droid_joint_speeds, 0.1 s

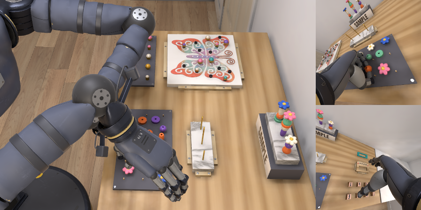R joints 98 23 -78 90 -117 90 -116, 608 -51 243, 0 0 -100, 100 0 0, 96, tips 15 -12 123, 21 106 124, 4 106 125, -13 107 122, -28 104 102. L joints 83 29 -107 119 46 -103 133, 463 126 -5, 3 2 -100, -78 -63 -3, 10, tips 17 -28 106, 18 -63 107, 6 -43 72, -10 -40 64, -21 -39 58. Torso joints 620. Camera 782 -426 890, -28 62 -73, 91 41 0

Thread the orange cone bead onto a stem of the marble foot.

[0.00, 0.00, 0.00, 0.01, 0.00, 0.00, 0.00, 0.00, 0.000, 0.000, 0.000, 0.000, 0.000, 0.000, 0.000, 0.000, 0.000, 0.000, 0.000, 0.000, 0.000, 0.000, 0.000, 0.01, 0.00, 0.01, 0.01, 0.01, -0.01, 0.00, 1.00, 0.000, 0.000, 0.000, 0.000, 0.000, 0.000, 0.000, -0.001, -0.022, 0.000, 0.000, -0.013, 0.000, -0.010, -0.022, 0.000]
